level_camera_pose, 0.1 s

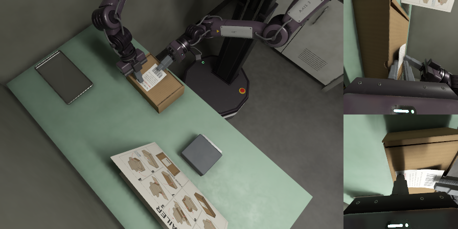R -125 812 451, 23 94 -25, 74 0 67, 0. L -38 808 503, -70 30 -64, -23 -95 -20, 13. Base. Camera 902, 1 94 34, 100 -1 0
R469703363523594475574500567000 L490702376430530436477405480013 B500500500

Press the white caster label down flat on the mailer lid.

R469704363523594475574500567000 L490702376430531436477405479013
